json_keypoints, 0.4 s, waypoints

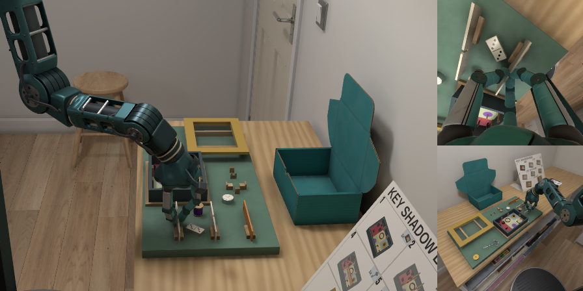R 469 -86 52, 0 0 -100, -96 -28 0, 0, tips 0 -11 153, 6 4 152, -6 4 152. Base. Camera 717 -1176 803, -13 88 -45, 98 17 5
{"arm": {"points": [469.2, -86.1, 171.5, 478.9, -83.3, 51.5, 459.5, -88.9, 51.5], "thumb": [0.0, -10.9, 152.9], "index": [6.1, 3.5, 151.7], "middle": [-6.4, 3.7, 151.9]}, "base": [0.0, 0.0, 0.000]}

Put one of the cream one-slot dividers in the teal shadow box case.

{"arm": {"points": [469.2, -86.1, 181.6, 478.8, -83.3, 61.6, 459.5, -88.9, 61.6], "thumb": [0.0, 3.4, 145.1], "index": [-9.0, -5.0, 141.5], "middle": [9.0, -4.9, 141.5]}, "base": [-0.1, 0.0, 0.000]}
